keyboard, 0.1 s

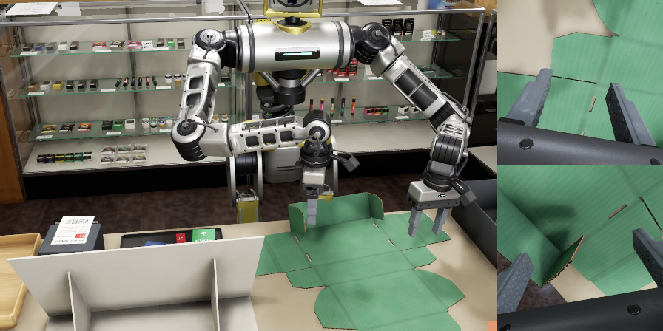R 155 705 1116, 2 100 1, -17 2 -99, 100. L 415 741 1074, -9 100 -2, -96 -9 -28, 55. Base. Camera 818, 0 47 88, 100 0 0

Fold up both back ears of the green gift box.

R> a1 s12 e4 L> d5 f7 w1 z5
